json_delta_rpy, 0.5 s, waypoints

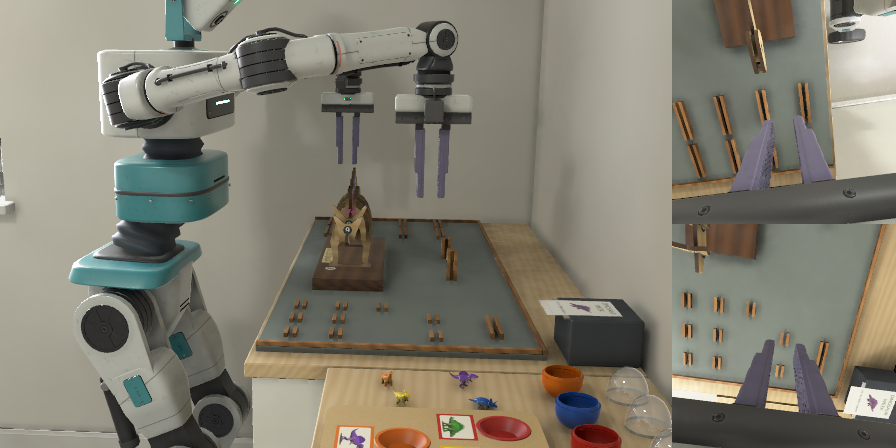R 584 -219 234, 0 0 -100, 100 7 0, 24. L 360 387 208, 0 0 -100, -100 -7 0, 24. Base. Camera 612 -1636 466, -13 97 -20, 99 14 1

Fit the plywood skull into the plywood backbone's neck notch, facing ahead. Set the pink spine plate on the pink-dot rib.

{"done": true}
